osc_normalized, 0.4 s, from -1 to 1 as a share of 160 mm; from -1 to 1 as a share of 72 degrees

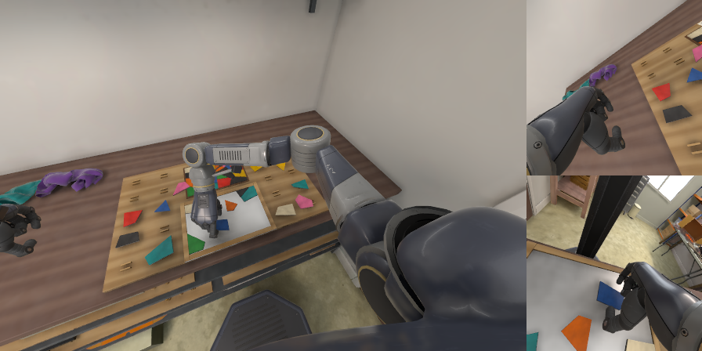R 395 27 870, -2 -8 -100, -95 33 0, 30, tips 16 16 108, 16 78 110, 6 43 74, -10 40 66, -21 39 59. L 432 417 1009, -1 0 -100, -98 -19 1, 18, tips 16 -23 106, 17 -70 107, 6 -44 74, -10 -40 66, -21 -39 60. Base. Camera 106 -24 1413, 61 -22 -76, -34 -94 0

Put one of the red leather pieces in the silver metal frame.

[0.272, -0.203, 0.174, 0.007, -0.027, -0.337, 0.28, 0.000, -0.006, 0.006, 0.000, 0.004, 0.006, 0.000, 0.000, 0.000, 0.000, 0.000, 0.000, 0.000, 0.000, 0.000, -0.001, -0.002, 0.001, 0.000, 0.000, 0.000, 0.62, 0.000, 0.000, 0.000, 0.000, 0.000, 0.000, 0.000, 0.000, 0.000, 0.000, 0.000, 0.000, 0.000, 0.000, 0.000, 0.000, 0.000, 0.000]
